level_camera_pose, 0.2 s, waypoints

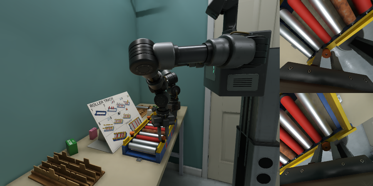R 220 370 936, 0 100 0, 71 0 70, 27. L 106 369 685, 0 100 0, 98 0 20, 27. Base. Camera 452, -1 18 98, 100 5 0
R555592484500600500571500570027 L526592421500600500598500520027 B500500500

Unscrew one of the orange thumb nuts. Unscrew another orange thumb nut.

R554592484500600499522501598022 L526592422500600500572500570022
